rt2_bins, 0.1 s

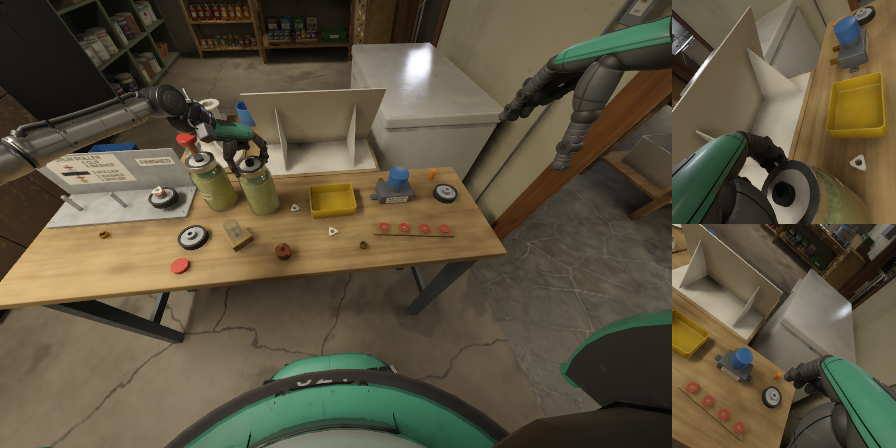R 373 -313 381, 0 0 -100, 100 0 0, 96, tips 15 -12 123, 21 106 124, 4 106 125, -13 107 122, -28 104 102. L 618 168 166, 1 -1 -100, -65 76 -2, 66, tips 18 -6 124, 24 -87 125, 6 -86 125, -10 -43 56, -22 -42 51. Base. Camera 115 -8 555, 59 -7 -80, -10 -99 1

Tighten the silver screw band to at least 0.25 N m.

0 128 128 128 128 128 128 0 128 128 128 128 128 128 128 128 128 128 128 128 128 128 128 128 128 128 128 128 128 121 128 128 128 128 128 128 128 128 128 128 128 128 128 128 128 128 128 128
